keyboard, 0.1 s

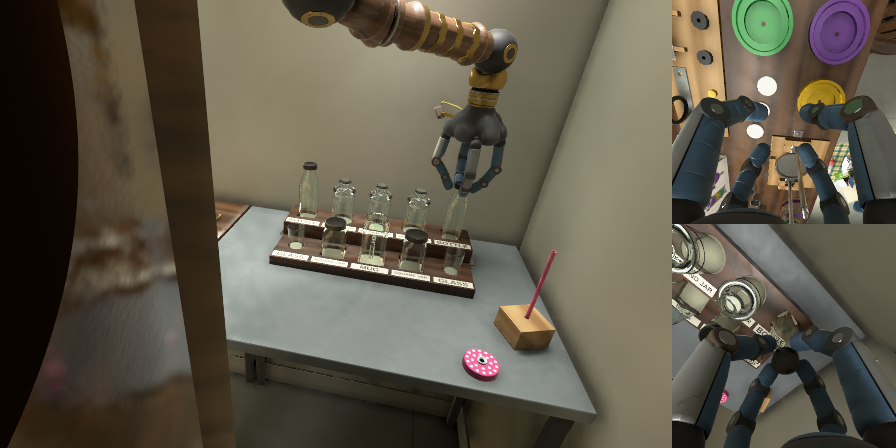R 315 299 804, 0 100 0, 98 0 -21, 35, tips 0 -26 178, 27 -3 178, 6 28 179, -27 4 179. L -497 326 710, 0 100 0, 65 0 -76, 59, tips 0 39 179, 40 0 179, 0 -39 179, -39 0 179. Base. Camera 493, 3 47 88, 100 -7 0

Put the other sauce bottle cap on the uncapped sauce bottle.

R> f1 e1 x4
